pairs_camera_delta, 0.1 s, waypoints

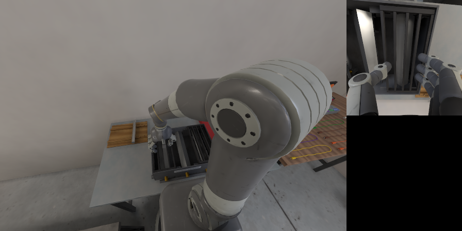R -68 178 706, -4 70 72, -98 10 -15, 66, tips 0 -46 176, 30 44 178, 0 44 178, -30 44 178. Base. Camera 788, 0 -70 -72

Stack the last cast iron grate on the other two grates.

position x=-2 y=+21 z=+21 rotation rx=+0.4 ry=+0.4 rz=+0.3 grip=-1 thumb thumb_x=+0 thumb_y=+0 thumb_z=-1 index index_x=+0 index_y=+0 index_z=+0 middle middle_x=+0 middle_y=+0 middle_z=+0 ring ring_x=+0 ring_y=+0 ring_z=+0 | base forward=-1 left=+0 turn_left=+0.0
